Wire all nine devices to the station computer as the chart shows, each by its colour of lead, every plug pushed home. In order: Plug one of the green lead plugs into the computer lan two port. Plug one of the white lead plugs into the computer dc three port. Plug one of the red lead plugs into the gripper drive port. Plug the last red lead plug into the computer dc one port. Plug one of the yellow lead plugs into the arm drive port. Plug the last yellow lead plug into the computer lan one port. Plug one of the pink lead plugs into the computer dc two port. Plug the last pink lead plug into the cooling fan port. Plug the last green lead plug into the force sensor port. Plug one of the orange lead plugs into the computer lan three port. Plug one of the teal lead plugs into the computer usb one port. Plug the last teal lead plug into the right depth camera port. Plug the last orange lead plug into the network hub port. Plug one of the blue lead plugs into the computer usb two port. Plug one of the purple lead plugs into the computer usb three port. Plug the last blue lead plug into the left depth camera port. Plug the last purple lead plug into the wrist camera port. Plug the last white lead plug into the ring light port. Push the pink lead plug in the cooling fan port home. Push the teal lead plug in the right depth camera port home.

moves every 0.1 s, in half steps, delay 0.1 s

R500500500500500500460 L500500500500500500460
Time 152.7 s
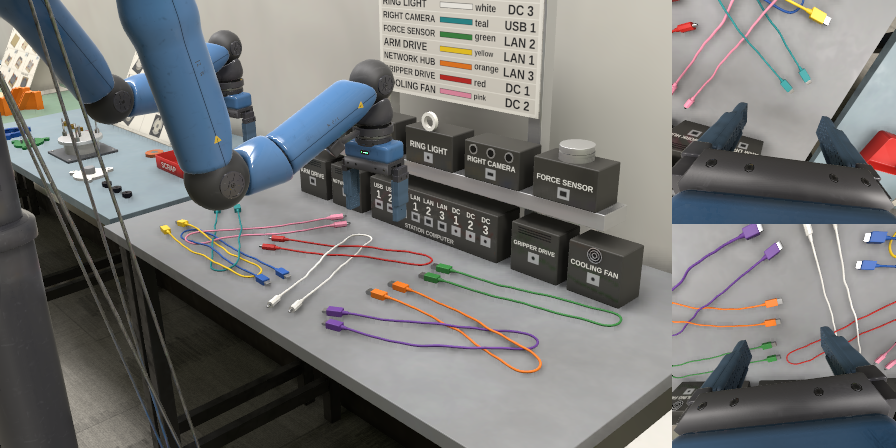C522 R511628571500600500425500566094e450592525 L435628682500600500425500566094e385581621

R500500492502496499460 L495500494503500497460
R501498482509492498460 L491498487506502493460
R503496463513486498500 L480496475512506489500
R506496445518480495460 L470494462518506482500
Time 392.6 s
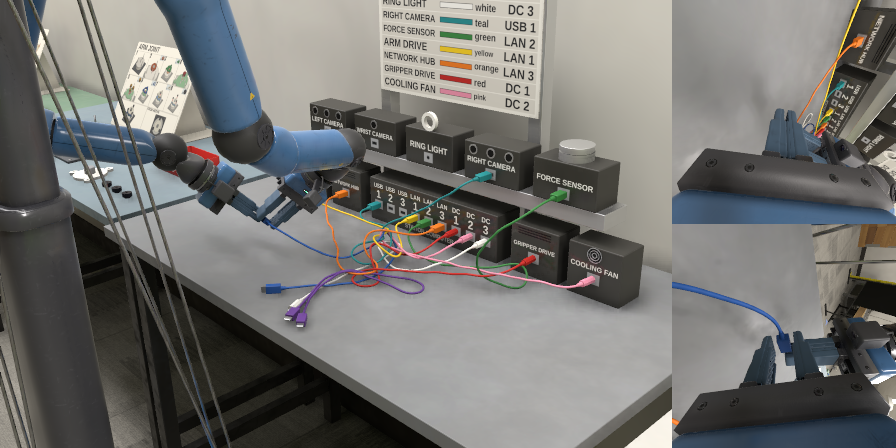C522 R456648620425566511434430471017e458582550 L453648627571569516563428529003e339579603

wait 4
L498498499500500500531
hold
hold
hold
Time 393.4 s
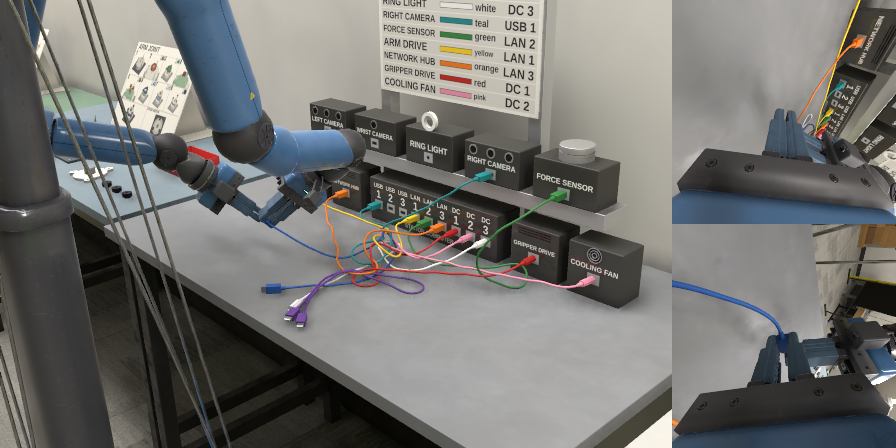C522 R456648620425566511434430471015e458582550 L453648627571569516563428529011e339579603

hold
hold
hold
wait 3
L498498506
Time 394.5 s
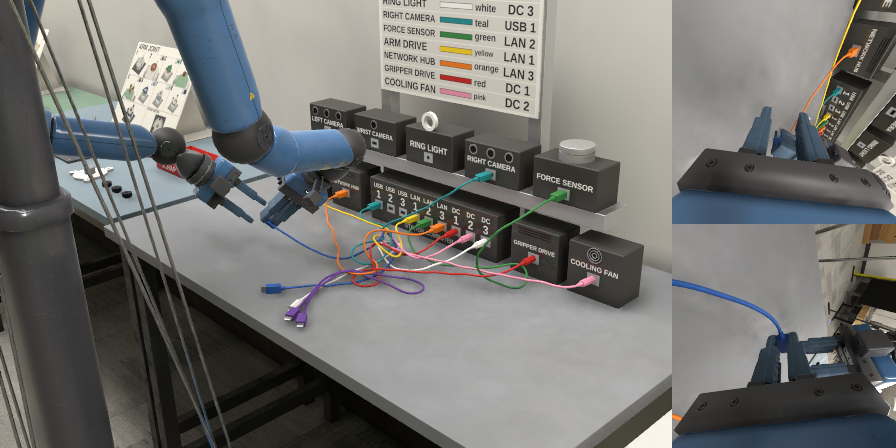C522 R458649621430570513429433477015e458582550 L450646634569570517563430533034e339578596

R558516524482536461500 L460476578475460505500
R572514526482544455500 L457476581470450503500
R579508528484548456500 L456478579467446505500
R581504529488552457500 L455478572465444504500
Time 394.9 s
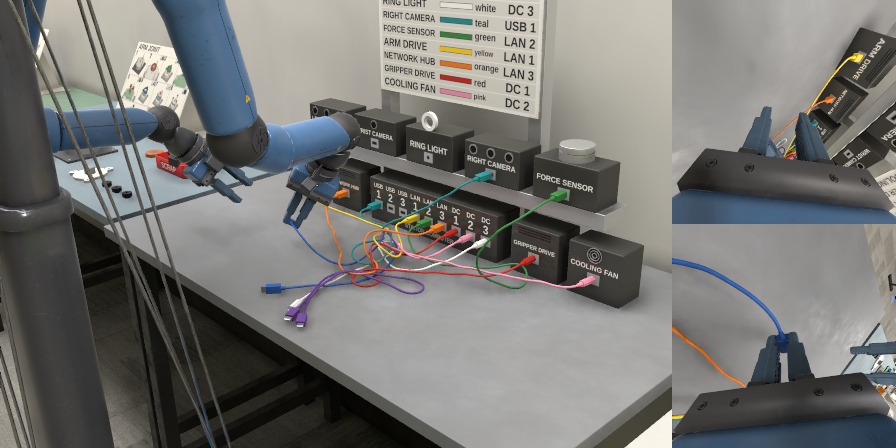C522 R473652626460590520410458511015e456583548 L440641651560577523547443567034e347579586

R584500527494554458500 L457476568465444504500
R584496525498556460500 L458474565465444504500
R584494521501556461500 L456472562467442505500
R586496520505556462500 L455470560467442505500
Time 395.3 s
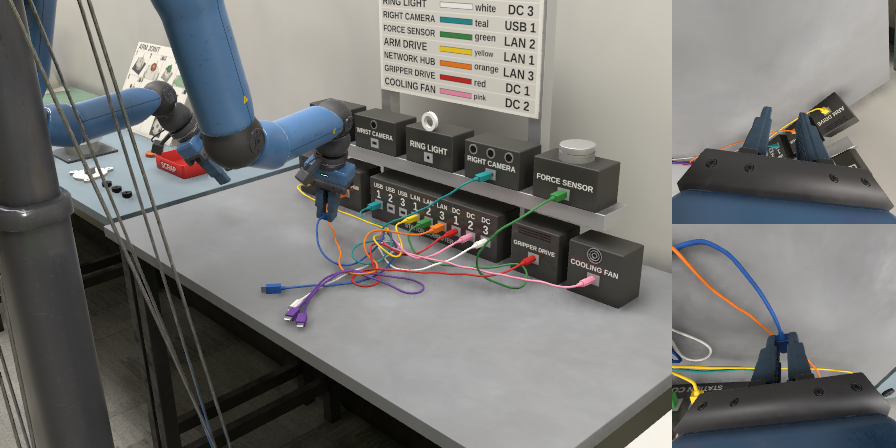C522 R492652632499597526415486550015e454584547 L431635666548584525514465593034e357581586

R587498522509554463500 L456470556466444502500
R581502529509544469500 L457468554466444502500
R571508534509528478500 L458466550467444505500
R557512534506514487500 L464470543471450506500
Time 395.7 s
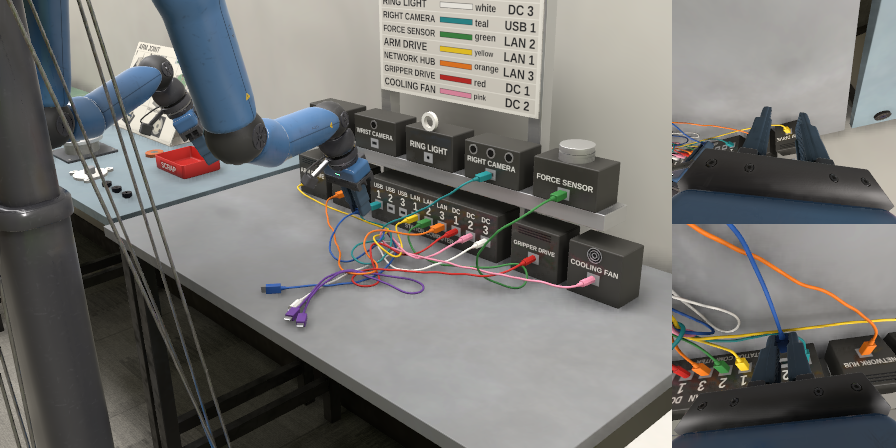C522 R510652638530592527434499575015e456582553 L421628677537591520474490596034e367585594

R539516529 L472476531477460506500
R524514518500502500500 L482484518484476504500
L492492506493490502500
hold
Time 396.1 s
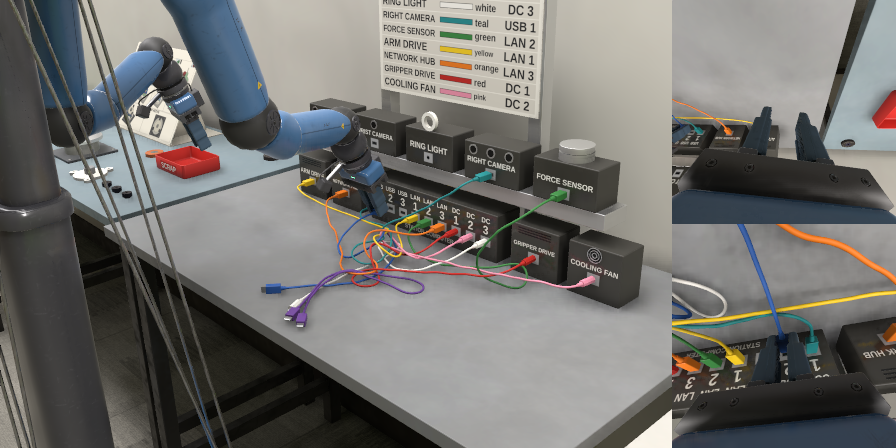C522 R516655642532591527436500577015e460579559 L417624682531594515455500589034e370586600

hold
hold
hold
hold
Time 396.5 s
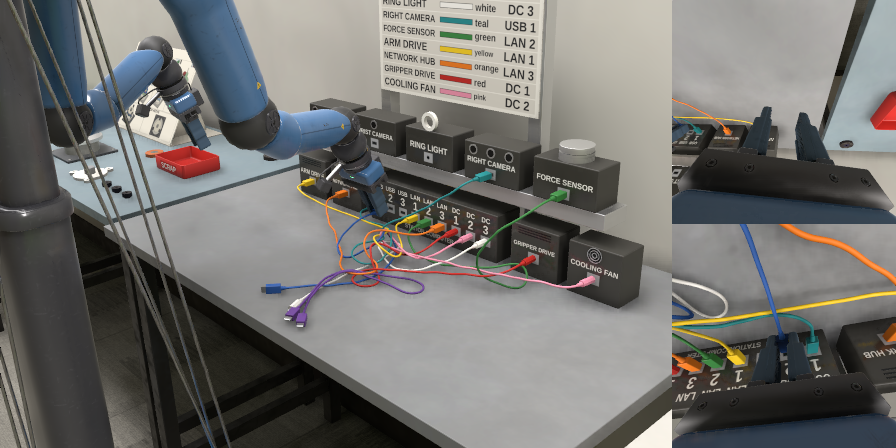C522 R516655642532591527436500577015e460579558 L417624682531594515455500589034e370586600

L501502502
hold
hold
hold
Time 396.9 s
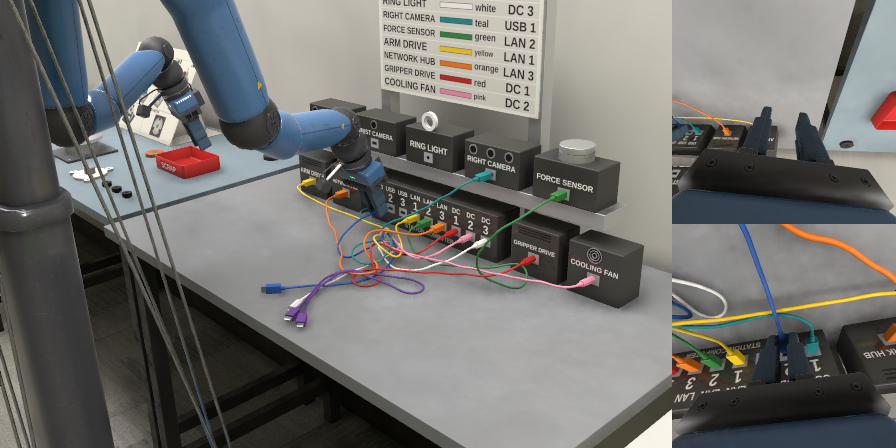C522 R516655642532591527436500577015e460579559 L417624682531594515455500589034e370586600

R505500504501500498500
R512500510
R515500513
R517500511
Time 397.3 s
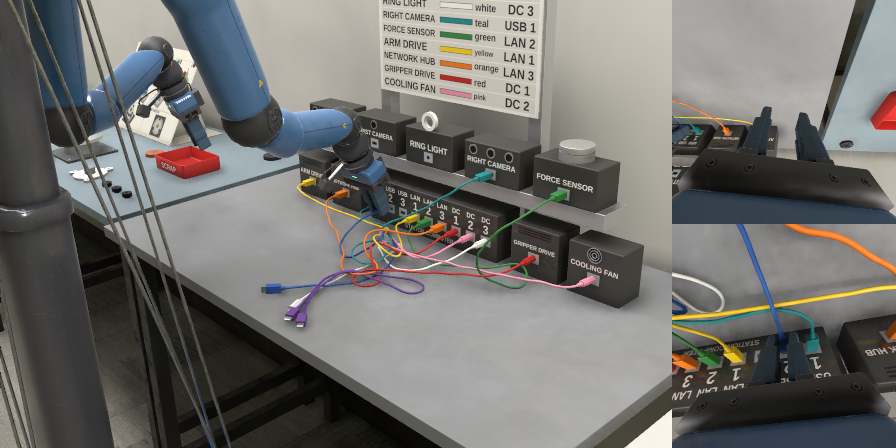C522 R518655644533591527436500577015e462578561 L417624682531594515455500589034e370586600

R517498513
R520496516
R518496516503502497500
R512496510
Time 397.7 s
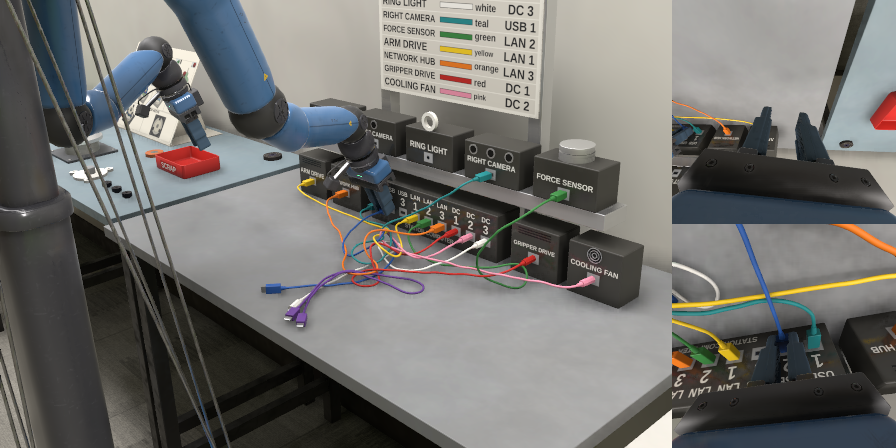C522 R519655645532591526436500577015e464576564 L417624682531594516455500589034e370586600

R503496503
R495494496
R493494494
hold
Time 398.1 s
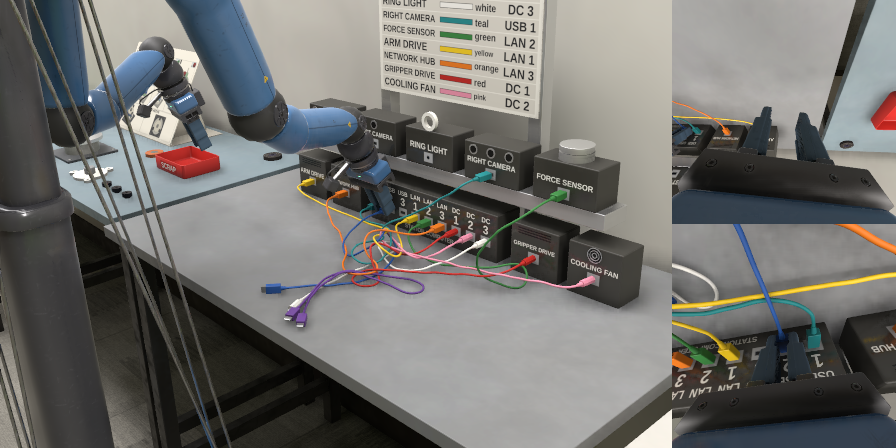C522 R519655645533591527436500577015e463577562 L418624683530594515455500589034e370586600

hold
R500494500
R505494504
R510494509
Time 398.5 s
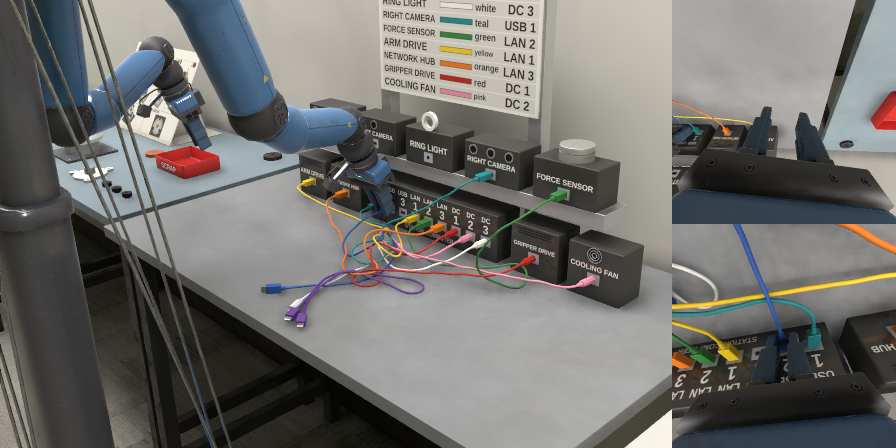C522 R519655645532591527436500577015e463577563 L417624682531594515455500589034e370586600

R513494512
R515496513
hold
hold
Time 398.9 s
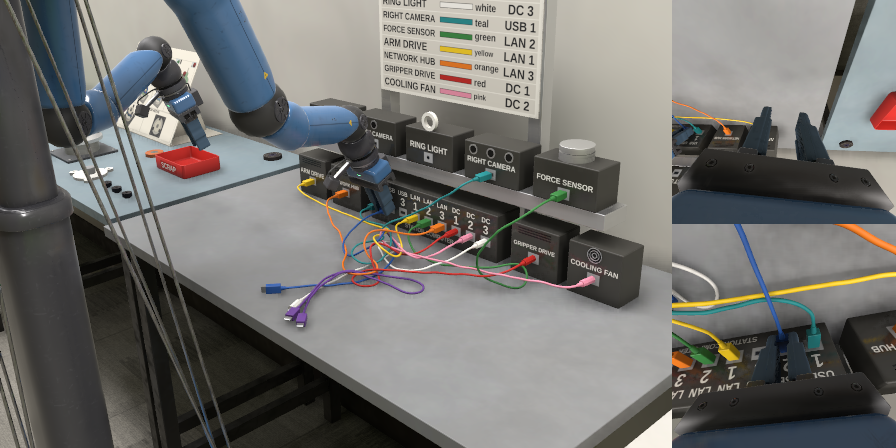C522 R519655645532591526436500577015e464576564 L416624682531594516455500589034e370586600

R505496504
R497496497
R495496496
hold
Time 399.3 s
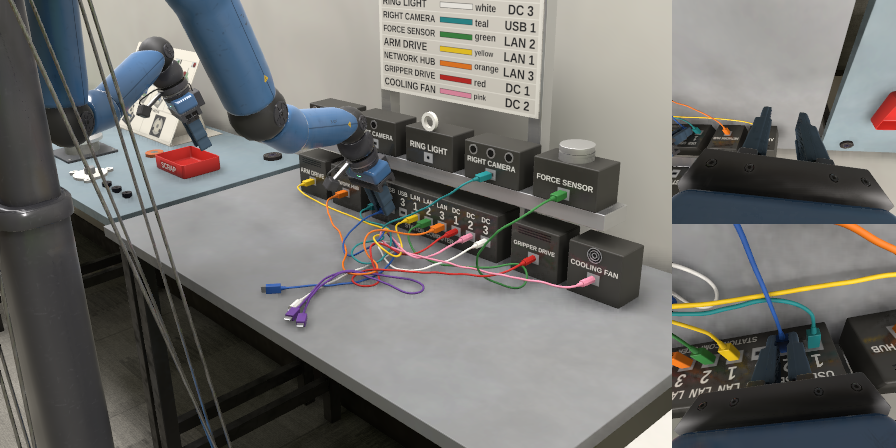C522 R519655645533591527436500577015e463577562 L418624683531594515455500589034e370586600

hold
hold
hold
R497494497500500500519
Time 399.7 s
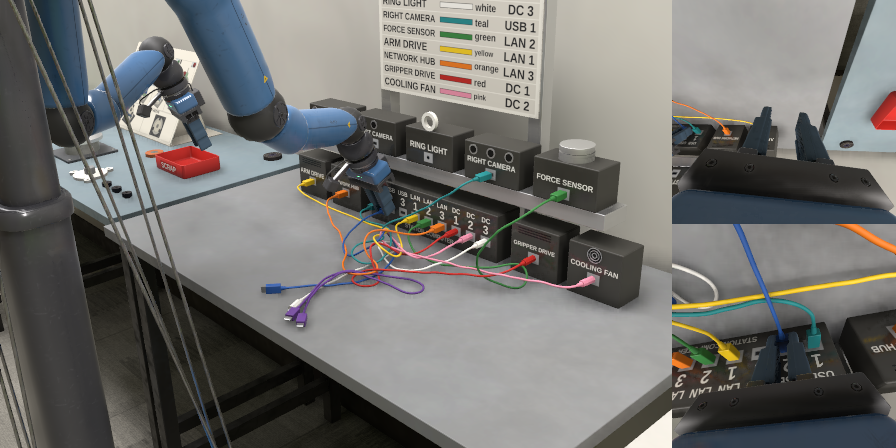C522 R519655645533590527436500577015e463577563 L417624682531594515455500589034e370586600

hold
hold
hold
hold
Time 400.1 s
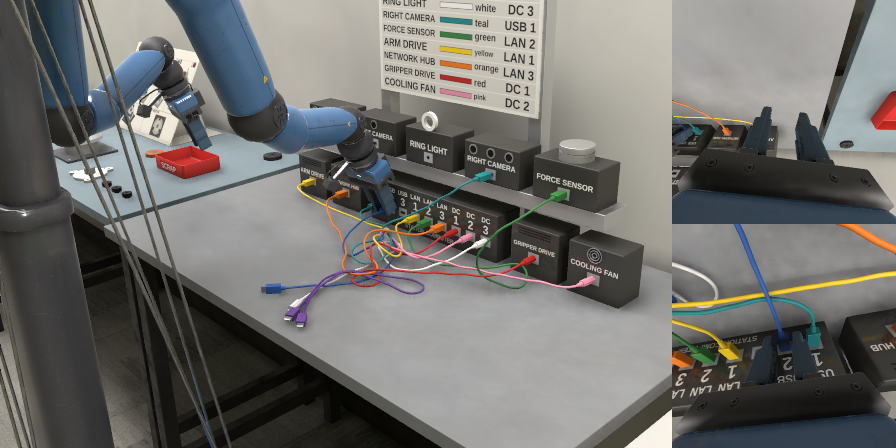C522 R519655645533590527436500577034e463577562 L417624682531594515455500589034e370586600

hold
R495494496
R483478487
R470464468501506502500
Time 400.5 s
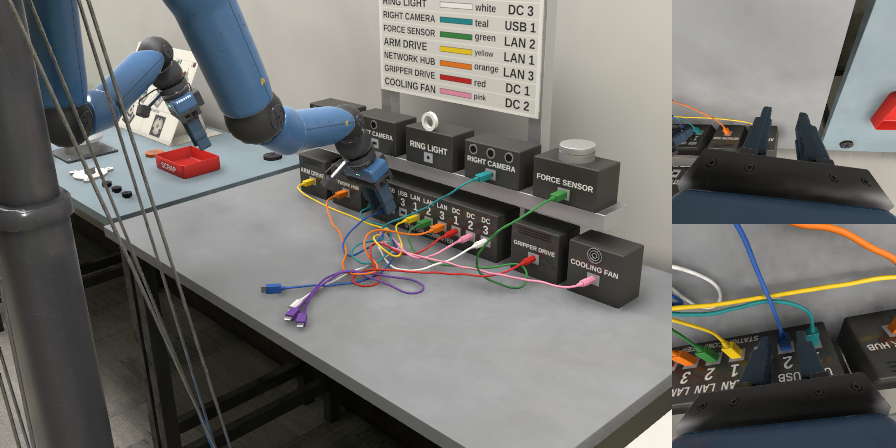C522 R517652643533590527436500577034e461579559 L417624682531594515455500589034e370586600

R458456444503518505500
R456466418501534511500
R463488401502552515500
R472506398501564517500
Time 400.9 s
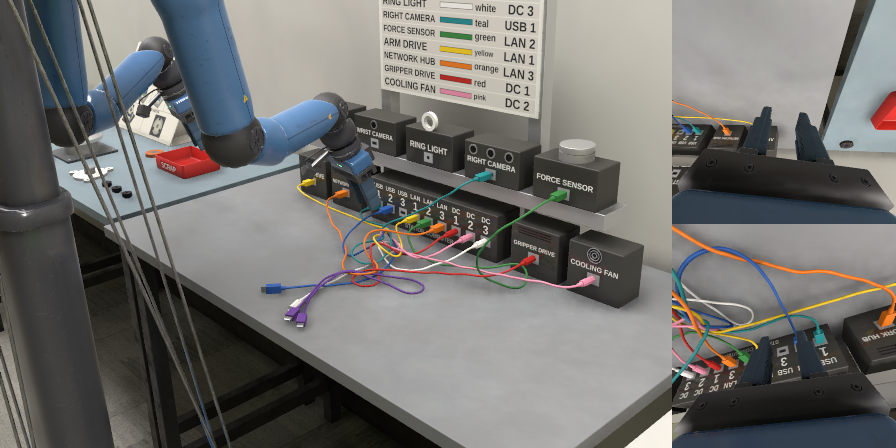C522 R508646627532592521458494590034e452584544 L417624682531594515455500589034e370586600

R477514397501568517500
R479516398500568515500
R477514397498568514500
R472512398497570511500
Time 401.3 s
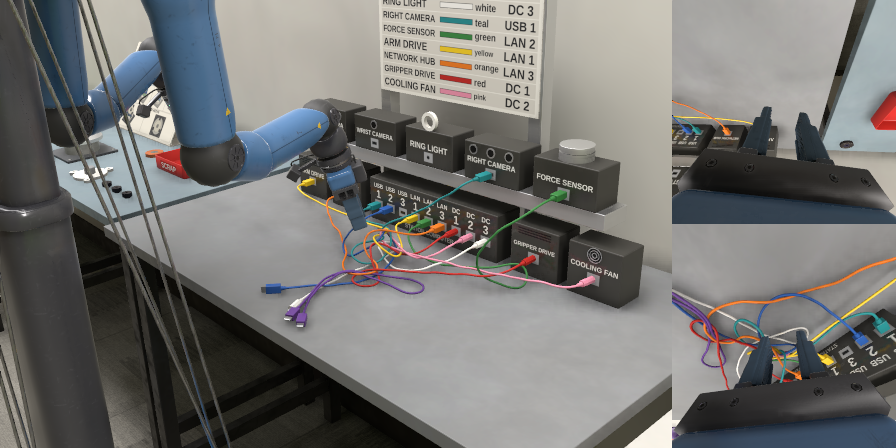C522 R503649604528596505509492599034e446586532 L417624682531594515455500589034e370586600

R470510397495570509500
R468508397494570507500
R466508398492570506500
R465506400491568503500
